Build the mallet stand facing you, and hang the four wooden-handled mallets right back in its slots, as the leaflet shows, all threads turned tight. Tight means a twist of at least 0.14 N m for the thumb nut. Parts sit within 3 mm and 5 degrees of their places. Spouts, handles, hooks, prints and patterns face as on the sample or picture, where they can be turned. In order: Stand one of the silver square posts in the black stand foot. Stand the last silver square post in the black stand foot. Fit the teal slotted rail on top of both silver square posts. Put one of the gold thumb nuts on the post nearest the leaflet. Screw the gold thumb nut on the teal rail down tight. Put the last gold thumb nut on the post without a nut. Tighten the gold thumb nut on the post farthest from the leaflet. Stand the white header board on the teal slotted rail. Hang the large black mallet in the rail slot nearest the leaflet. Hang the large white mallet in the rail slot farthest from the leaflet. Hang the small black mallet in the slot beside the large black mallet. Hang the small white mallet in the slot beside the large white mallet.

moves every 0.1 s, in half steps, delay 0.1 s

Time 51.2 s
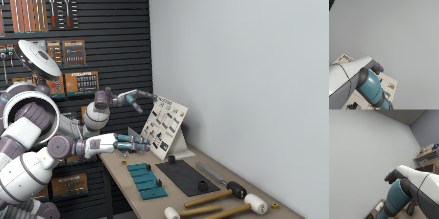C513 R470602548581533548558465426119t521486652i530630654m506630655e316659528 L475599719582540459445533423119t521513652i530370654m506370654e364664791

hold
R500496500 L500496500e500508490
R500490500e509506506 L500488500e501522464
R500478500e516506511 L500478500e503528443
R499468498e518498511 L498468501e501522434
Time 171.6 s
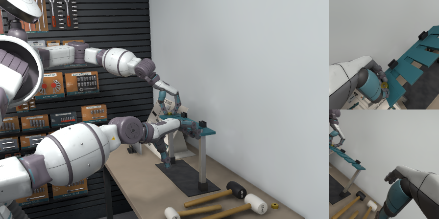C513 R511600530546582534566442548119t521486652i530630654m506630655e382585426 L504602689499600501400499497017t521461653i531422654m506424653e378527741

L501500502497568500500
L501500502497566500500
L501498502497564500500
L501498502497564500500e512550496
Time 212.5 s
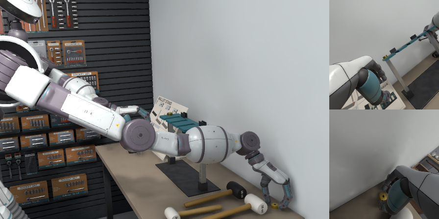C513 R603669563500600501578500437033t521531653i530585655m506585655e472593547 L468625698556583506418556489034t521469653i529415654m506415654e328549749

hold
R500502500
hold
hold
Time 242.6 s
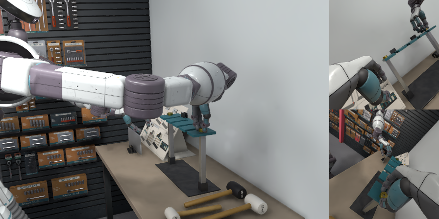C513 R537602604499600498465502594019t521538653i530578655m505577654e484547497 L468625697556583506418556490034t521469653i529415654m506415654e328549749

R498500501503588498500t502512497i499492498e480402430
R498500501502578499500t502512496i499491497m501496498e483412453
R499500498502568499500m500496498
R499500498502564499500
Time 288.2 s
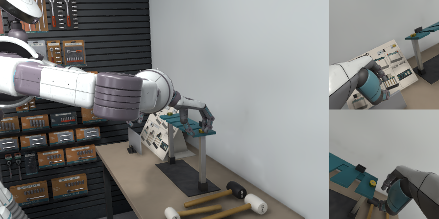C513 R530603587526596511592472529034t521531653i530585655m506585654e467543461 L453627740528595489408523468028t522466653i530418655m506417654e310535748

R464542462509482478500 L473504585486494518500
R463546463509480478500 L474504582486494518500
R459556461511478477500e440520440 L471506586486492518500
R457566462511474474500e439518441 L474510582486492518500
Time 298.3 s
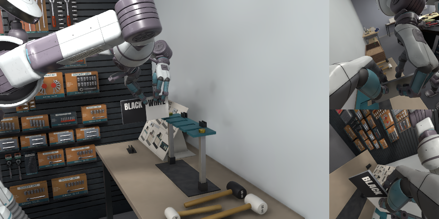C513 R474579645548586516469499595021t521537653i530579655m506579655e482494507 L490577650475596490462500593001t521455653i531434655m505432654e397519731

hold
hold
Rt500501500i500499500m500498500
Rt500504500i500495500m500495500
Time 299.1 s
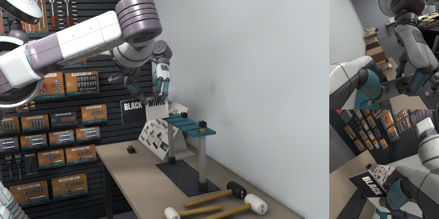C513 R474579645548586516469499595010t522542653i530573655m506572655e482494508 L490577650475596490462500593001t521455653i531434655m505432654e397519731

Rt500503501i500495500m500494500
Rt500503500i500495500m500499499
Rt499500500m500498499
Rt500507497i500496498m500496498
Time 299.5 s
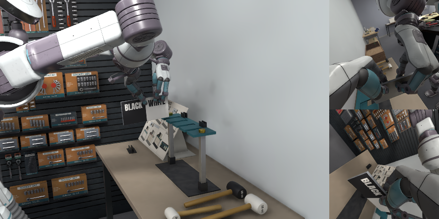C513 R474579645548586516469499595005t521543654i530568655m506569655e482494508 L490577650475596490462500593001t522455653i530434655m505432654e397519731

Rt501513496i499493497m500494498
Rt502519493i499490495m501493497
Rt502517494
Rt502517494m501493497
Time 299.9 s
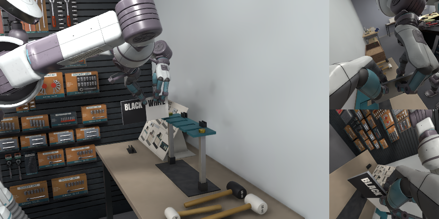C513 R474579645548586516469499595002t521545653i529567654m506568655e482494508 L490577650475596490462500593001t522455653i530434655m505432654e397519731

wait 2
Lt503485495i499511496m501504498
Lt499500500i500501500m500501500
Lt500501500i500499500m500499500
hold
Lt501500499i500499499m500499499
Lt501500500m500499500
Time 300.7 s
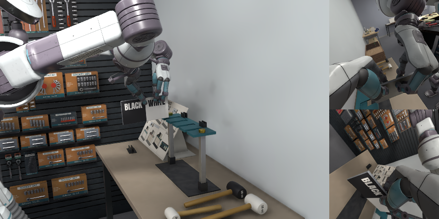C513 R474579645548586516469499595002t521545653i529567654m506568655e482494508 L490577650475596490462500593006t521457653i530431656m505431654e397519731

Lt500504500i500495500m500495500
Lt500508500i500488499m500490500
Lt500506500
Lt500503500i500494499m500496500
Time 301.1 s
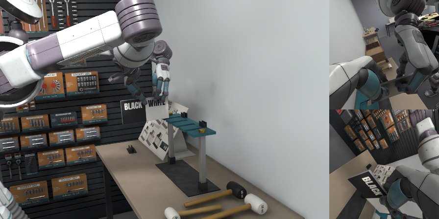C513 R474579645548586516469499595002t522545653i529568654m506567655e482494508 L490577650475596490462500593018t521462653i530424655m505424654e397519731

Lt500499500i500500501
Li500502501m500501501
hold
hold
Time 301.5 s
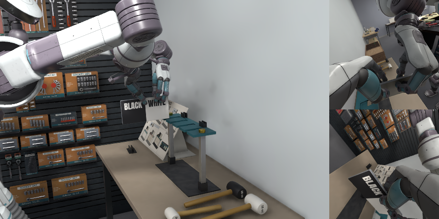C513 R474579645548586516469499595002t522545653i529568654m506567655e482494508 L490577650475596490462500593020t522462653i530422655m505421655e397519731

hold
L501494502
L504486502
L506474505
L504468512500498497500
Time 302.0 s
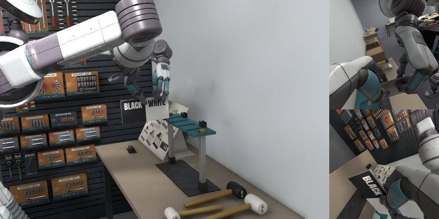C513 R474579645548586516469499595002t522545653i529568654m506567655e482494508 L490575651475596490462500593020t522462653i530422655m505422655e398518731

L497474530500492493500e466482518
L487488550499486488500
L470510574499480481500
L459530590498476477500m501502499e381526561
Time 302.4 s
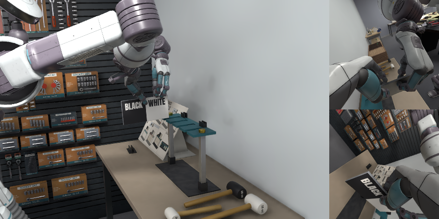C513 R474579645548586517469499595003t521545652i529567654m506569655e482494508 L490571655479597489458502591021t522462653i530422655m505420655e392516734

R504498502500504500500i500492498m500488495 L452544600495474474500e364534561
R511494502500510500500t507517495i500495499m500486494 L453550602493472473500m501507497e358536553
R526494501500520500500t511518495i500498500 L451556599494470475500m501511496
R537490503500530500500t516517496i500501500 L451560596494470475500m501518494
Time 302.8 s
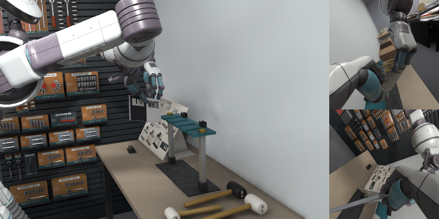C513 R474579646547587516470499595006t510545651i529561652m507582660e483494509 L482579676502598483442515580027t522462653i530422655m505407658e361524747

R551486505500540500500t519514497i500497498m498474490 L451566589493470478500m501525492
R562482504500548497500t515514497m496472490 L450574584492470479500m501531491
R566480506502552496500 L453576575492470479500m501525492e389532508
R553490508502548496500t501517494i499486494m500501501 L464568559491470477500m500499501
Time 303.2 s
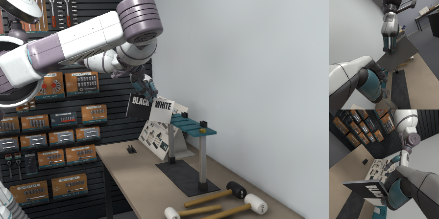C513 R483577646547588504491500600002t520545653i530568654m506567654e484495512 L474591693522595480431530565017t521462653i530422655m506428651e336532751

R553488511500546497500t499518494i499485494e505496541 L471572544489470478500m500493503
R552490509500542500500e502492543 L475576531489470481500
R543490511500534500500t500517494m500497499e500488537 L483566517489474486500m500496502
R534496505500526500500 L491556504492480489500
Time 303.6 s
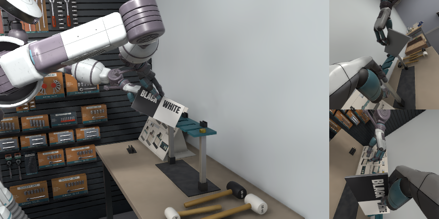C513 R493575648546588490521500598003t516546652i529565653m506573657e484494520 L470605701539590479424544547019t522462653i530422655m506423653e323538750

R528494504499520498500 L495546496493484490500
R528494504500518497500t501516494m501495498 L496544495494484492500
R524494505500518497500 L495540494494486492500
R524494505500518500500 L498534491495488494500
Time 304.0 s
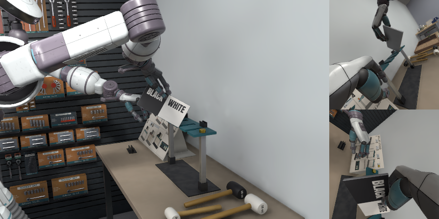C513 R498574648544588484533500594002t515546652i529565653m506573657e485493523 L469614701546586480422550537020t522462653i530422655m506422655e321543750

R521494505500518500500 L497532490496490495500
R522496503500516500500 L502530489496490495500
R528496504500520500500e497492527 L500532490496490495500
R539494506498528501500e497490537 L499528488496490495500
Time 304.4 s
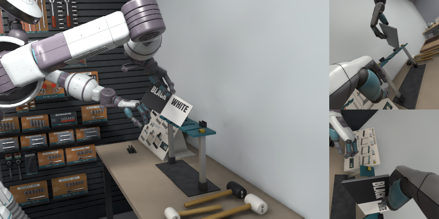C513 R503573649541588479546500589002t514546652i529565653m506573657e485493528 L469621699551584481421554529020t522462653i530422655m506422655e319553748

R549490509498536501500e498492544 L500520493496492495500
R553492511498538501500e499496548 L498516494
R556486511498540501500e497496550 L502502499
R554488510498540501500e495494554
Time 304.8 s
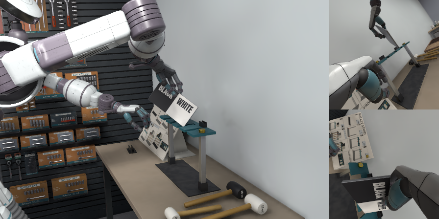C513 R513572650534589469566501575002t514546652i529564653m506573657e484492537 L469625698554582482421557524020t522462653i530422655m506422655e317558747

R553492508498540501500
R556492508500538500500
R553490508500538500500
R548492507500534500500
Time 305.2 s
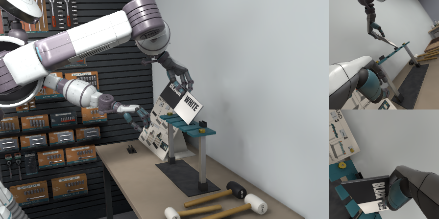C513 R524570651522589461584503554002t514546652i529564653m506573657e484493547 L469625698554582482421557525020t522462653i530422655m506422655e317558747

R539500506498528501500
R528510504499520498500e497510537 L500500500
R518518501499514498500t502516495i501488495m500494498e498508524
R508522501e500508513
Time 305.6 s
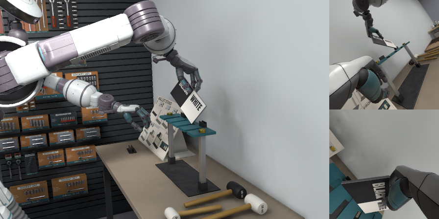C513 R530571652514589457593504538002t514546652i529564653m506573657e483495554 L469625698554582482421557525020t522462653i530422655m506422655e317558747

R503520500e502510506
R500516500e501506502
R499510498
R500504500
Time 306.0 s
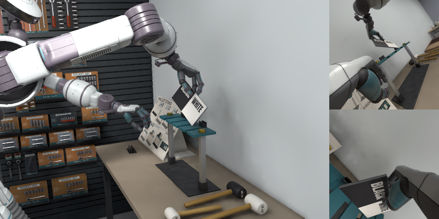C513 R531574652513589457593504536001t512546651i531563653m506574658e484496555 L469625698554582482421557525020t522462653i530422655m506422655e317558746

R500502500501500502500
hold
hold
hold
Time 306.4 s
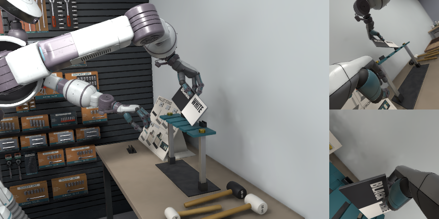C513 R531575652513589457593504536001t512547651i531563653m506574658e484497555 L469625698554582482421557525020t522462653i530422655m506422655e317558746

R499498498
R496494498i498488494m500493497
R493488498
R492482496
R490478497
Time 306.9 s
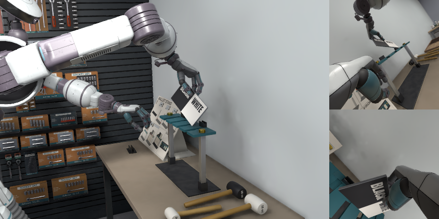C513 R530573652513589457593504536001t511546651i529562652m506573658e484496554 L469625698554582482421557525020t522462653i530422655m506422655e317558746

R490478497
R489478498
R489478496
R489478496
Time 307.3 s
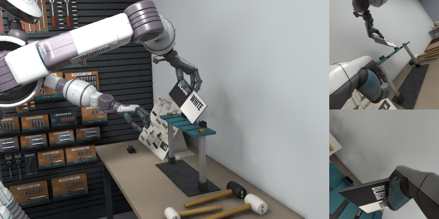C513 R528569651513589457593504536001t511546651i529562652m506573658e483493552 L469625698554582482421557525020t522462653i530422655m506422655e317558746

R490480497
R493484498
R496490498
hold
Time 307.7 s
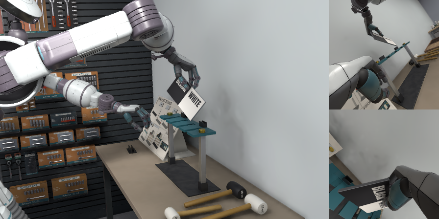C513 R526565650513589457593504536001t511546651i529562652m506573658e483492551 L469625698554582482421557525020t522462653i530422655m506422655e317558746

R500498500
hold
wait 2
R498500501498502497500e496492511
R500500503497504492500e494490515
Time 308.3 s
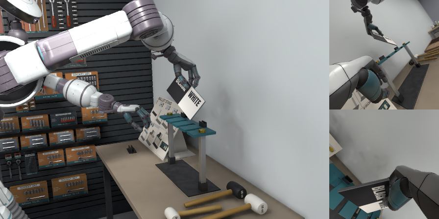C513 R526565650513589457593504536001t511546651i529562652m506573658e483491552 L469625698554582482421557525020t522462653i530422655m506422655e317558747

R500502507495506486500
R503504510491508482500
R504508512489512476500
R504508512486514471500
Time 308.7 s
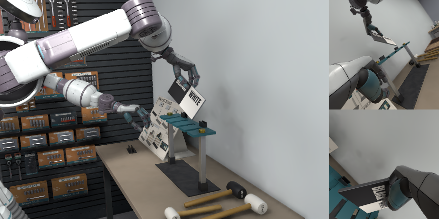C513 R527566651519586452595496532001t511546651i529562652m506573658e481490559 L469625698554582482421557525020t522462653i530422655m506422655e317558746

R504506515485516466500
R504508515483516467500e474500579
R502510513483514467500e472504580
R502510513483514467500
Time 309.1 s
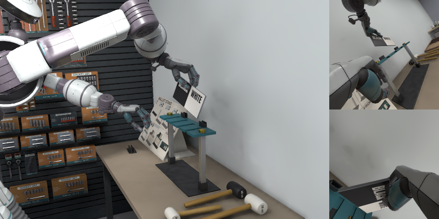C513 R529567653531575441595478522001t511546651i529562652m506573658e476491574 L469625698554582482421557525020t522462653i530422655m506422655e317558747

R502508513485514466500
R504512512486514471500e482536563
R506514511487510475500e491546549
R503516508490508480500e498548534
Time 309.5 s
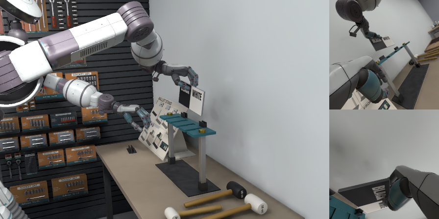C513 R530568655539561431591461516001t511546651i529562652m506573658e473497586 L469625698554582482421557525020t522462653i530422655m506422655e317558747

R501520504e501538519
R500516500498502494500e506532508
R500510500e509526498
R499510498e509524496
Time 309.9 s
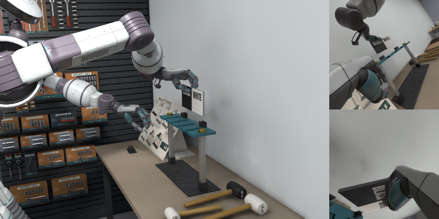C513 R530571656541556428588454515001t511546651i529562652m506573658e474504588 L469625698554582482421557525020t522462653i530422655m506422655e317558747

Re506514495
hold
R500502500
hold
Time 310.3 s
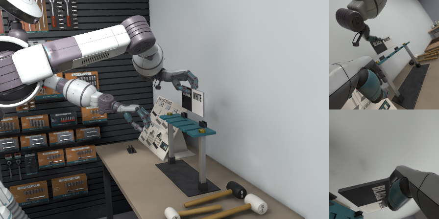C513 R530573656541556428588455515001t511546651i529562652m506573658e474506587 L469625698554582482421557525020t522462653i530422655m506422655e317558747

hold
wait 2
R500502500
Re506516495
R500506500497500500500
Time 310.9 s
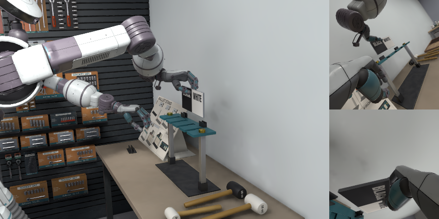C513 R530573656541556428588454515001t511546651i529562652m506573658e475507587 L469625698554582482421557525020t522462653i530422655m506422655e317558747

R500510497e510526493
R500512500e508526494
R500514500e510530493
R500510500e506524495
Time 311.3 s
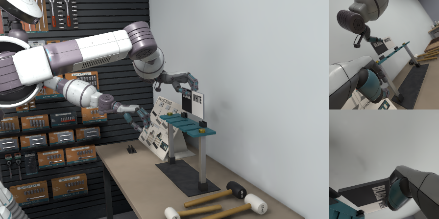C513 R530575656541555427588455516001t511546651i529562652m506573658e476512586 L469625698554582482421557525020t522462653i530422655m506422655e317558747

R499510498e506524495
R499512498497500500500
R500510500
R500510500
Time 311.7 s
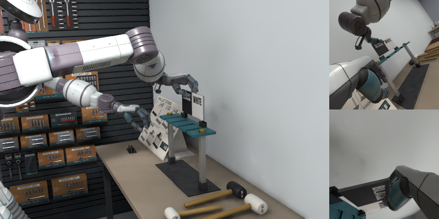C513 R530577656541554427588455516001t511546651i529562652m506573658e477516586 L469625698554582482421557525020t522462653i530422655m506422655e317558747

R500508500
R500510500
R500512500
R498514501
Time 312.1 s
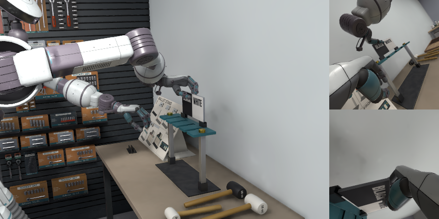C513 R530579656541554427588455516001t511546651i529562652m506573658e477516586 L469625698554582482421557525020t522462653i530422655m506422655e317558747

R498512501
R500510500
R499510498
R499512498
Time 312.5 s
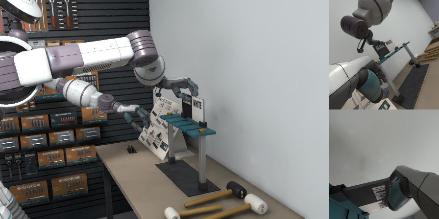C513 R530581656541554427588455516001t511546651i529562652m506573658e477518586 L469625698554582482421557525020t522462653i530422655m506422655e317558747

R500512500
R500512500
R500510500
R500508500
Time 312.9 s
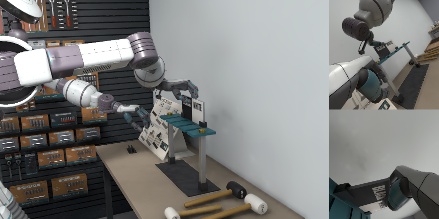C513 R530584655541554427588455516001t511546651i529562652m506573658e477520586 L469625698554582482421557525020t522462653i530422655m506422655e317558747

hold
R500500500
hold
hold
hold
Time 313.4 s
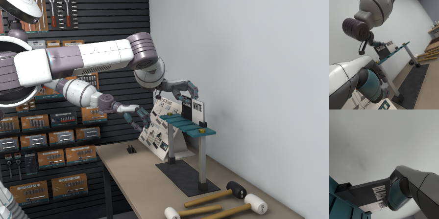C513 R530584656541554427588455516001t510546651i529562652m506573658e477521586 L469625698554582482421557525020t522462653i530422655m506422655e317558747

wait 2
Rt504512497i500493497m500495498
Rt501503499i500498499m500498499
Rt500499500i500501500m500501500
hold
Ri500501500m500501500
Rt501499500i500501500m500501500
Rt501497500i500503500m500504500
Rt505492501i500511501m500507498
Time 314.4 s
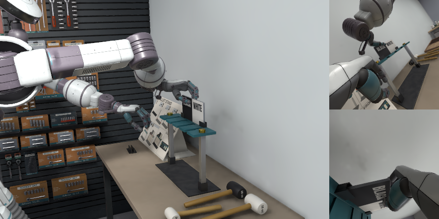C513 R530584655541554427588455516005t510544652i529564652m506575658e477521586 L469625698554582482421557525020t522462653i530422655m506422655e317558747

Rt508489501i500515501m500508497
Rt508491502i501515502
Rt506496501
Rm500500499
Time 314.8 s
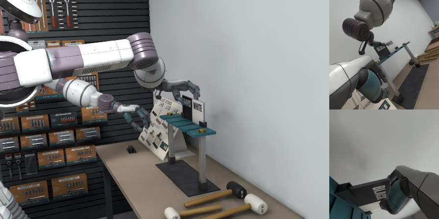C513 R530584655541554427588455516028t518533653i529580654m506584655e477521586 L469625698554582482421557525020t522462653i530422655m506422655e317558747

Rt502500500
Ri500501500
Rt501500500
hold
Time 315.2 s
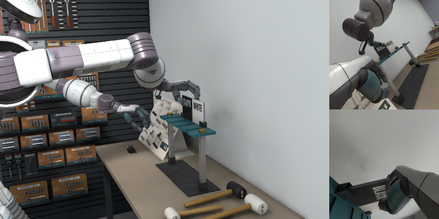C513 R530584656541554427588455516029t521533653i530582654m506583654e477521586 L469625698554582482421557525020t522462653i530422655m506422655e317558747

hold
hold
hold
hold
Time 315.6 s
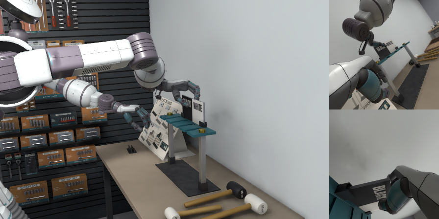C513 R530584656541554427588455516029t521533653i530582654m506583654e477521586 L469625698554582482421557525020t522462653i530422655m506422655e317558747

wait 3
R500498500
R500494500
R500488500
R498480501
R498468501
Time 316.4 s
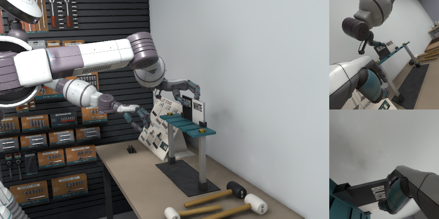C513 R530583656541554427588455516029t521533653i530582654m506583654e477520586 L469625698554582482421557525020t522462653i530422655m506422655e317558747

R499460498501498502500
R501454492500496503500e505460479
R501452482501494504500e509454468
R503458468499490506500
